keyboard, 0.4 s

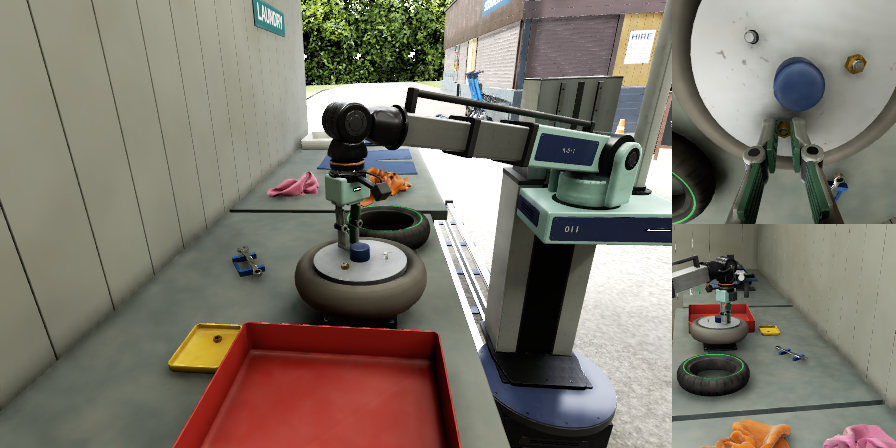R 15 303 698, 0 100 0, -77 0 -63, 12. Base. Camera 429, -1 36 93, 100 3 0

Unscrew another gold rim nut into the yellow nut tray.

> r4 q3 x12
